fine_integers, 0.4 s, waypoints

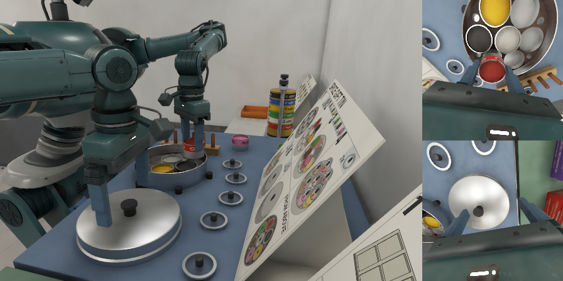R 348 -288 112, -1 0 -100, 0 -100 0, 110. L 357 31 87, 0 0 -100, -76 65 0, 56. Base. Camera 587 -636 365, -24 90 -36, 97 26 0
34827,-28781,11150,-31400,-1,94,11000,35714,3123,8737,-13091,28545,-38,5558,0,0,0

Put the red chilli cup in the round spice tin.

34830,-28779,11148,-31400,-1,96,11000,35632,3094,5660,-13098,28537,-33,4566,-6,-5,0
